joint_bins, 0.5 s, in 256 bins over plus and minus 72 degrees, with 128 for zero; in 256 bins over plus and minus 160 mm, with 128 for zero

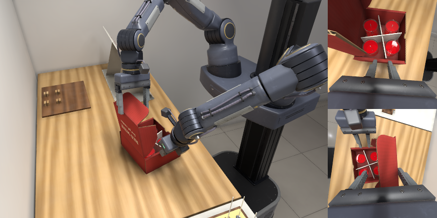R joints -6 52 21 72 -29 54 -62, 597 -9 215, 15 27 -95, 98 7 18, 88. L joints 24 58 29 89 -23 38 -75, 532 106 79, 4 -51 -86, -100 -8 0, 30. Torso joints 579. Base. Camera 895 666 726, -43 -70 -58, -85 52 0

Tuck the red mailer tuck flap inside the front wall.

130 116 127 160 130 116 137 205 128 128 128 128 128 128 128 71 128 128 128 128
